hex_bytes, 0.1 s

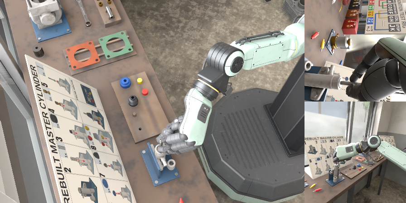R 24 829 340, -75 65 -14, 9 -11 -99, 0, tips 19 43 149, 22 69 151, 8 54 76, -13 51 68. Camera 985, 0 87 49, 100 1 0

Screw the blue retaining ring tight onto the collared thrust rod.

7FF7FD7DE800800800F5480282E8008017C77FF8008008268007F381A
